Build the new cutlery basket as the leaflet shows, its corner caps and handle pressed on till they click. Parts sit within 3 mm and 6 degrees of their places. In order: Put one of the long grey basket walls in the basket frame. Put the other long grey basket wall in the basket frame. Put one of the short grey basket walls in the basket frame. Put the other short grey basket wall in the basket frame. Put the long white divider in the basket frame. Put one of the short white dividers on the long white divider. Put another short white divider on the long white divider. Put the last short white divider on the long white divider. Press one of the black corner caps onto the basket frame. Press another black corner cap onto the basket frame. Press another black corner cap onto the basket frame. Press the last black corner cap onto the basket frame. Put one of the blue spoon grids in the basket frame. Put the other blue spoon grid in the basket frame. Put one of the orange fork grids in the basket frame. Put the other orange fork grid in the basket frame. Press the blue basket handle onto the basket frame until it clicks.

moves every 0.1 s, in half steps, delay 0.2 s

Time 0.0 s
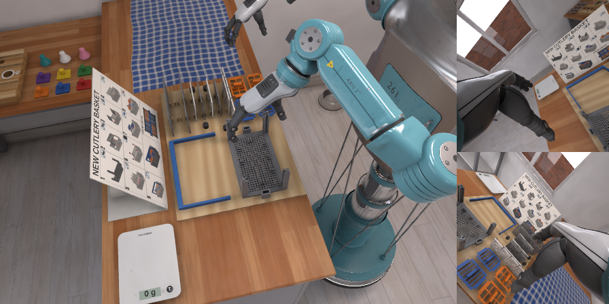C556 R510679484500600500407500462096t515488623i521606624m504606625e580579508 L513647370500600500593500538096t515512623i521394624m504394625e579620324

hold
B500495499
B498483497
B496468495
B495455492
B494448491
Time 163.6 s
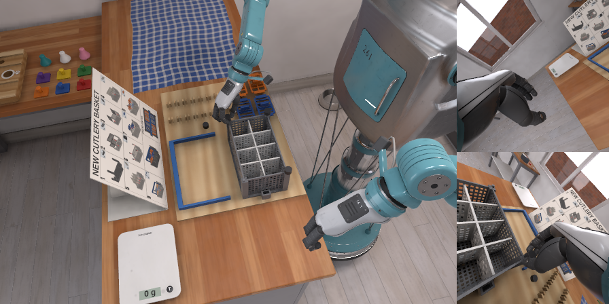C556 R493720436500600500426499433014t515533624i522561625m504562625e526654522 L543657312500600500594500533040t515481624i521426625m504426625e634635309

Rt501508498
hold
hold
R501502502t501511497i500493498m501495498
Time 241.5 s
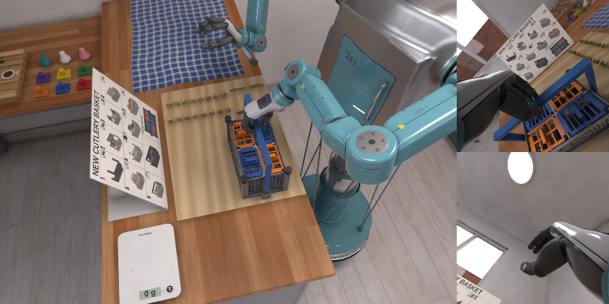C556 R475676480412500453500400500033t515523624i521570625m504571626e530650551 L515703412497600502598502521013t516467624i522440625m505439625e567647348

L500502500
L498506501
L498508501e499498502
L500510500e499498502
L500510500t503483495m500506498
L500512500
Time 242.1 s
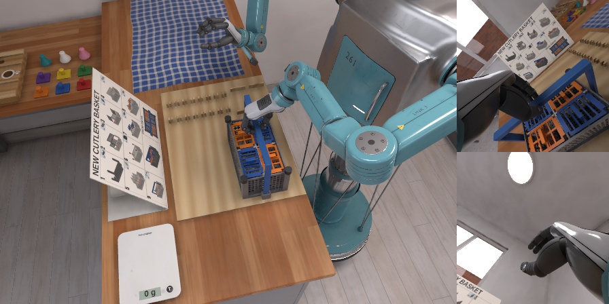C556 R475676480412500453500400500033t515523624i521570625m504571626e530650551 L515704412497600502598502521013t516467624i522440625m505439625e567647348

L500510500
L501510502
L501510502
L500510500
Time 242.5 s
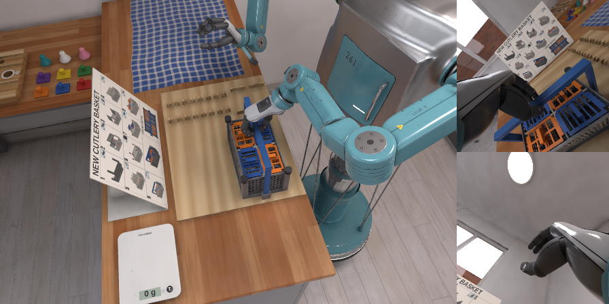C556 R475676480412500453500400500033t515523624i521570625m504571626e530650551 L515706412497600501598502521013t516467624i522440625m505439625e567648349

L500510500
L500510500
L500508500
hold
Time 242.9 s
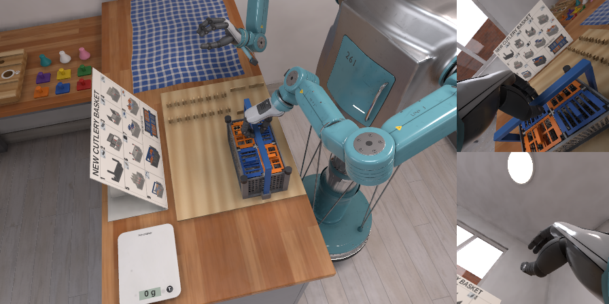C556 R475676480412500453500400500033t515523624i521570625m504571626e530650551 L515709412497600502598502521013t516467624i522440625m505439625e568649349

hold
L500510500t503474490i498518493m500509496
L500514500t504469486i498521490m500511495
L502518499t504468486i499522490m500511495
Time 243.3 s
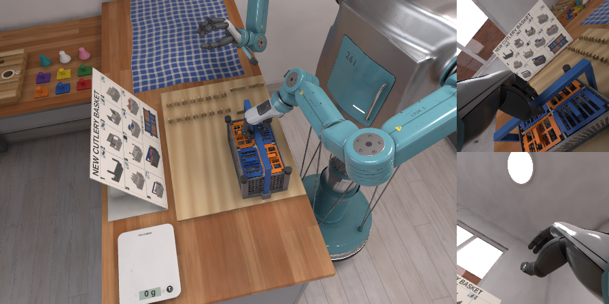C556 R475676480412500453500400500033t515523624i521570625m504571626e530650551 L515709412497600502598503521012t516467624i521440625m504440625e568650349

L501522498
L501524498
L502524499t503467485i496520491
hold
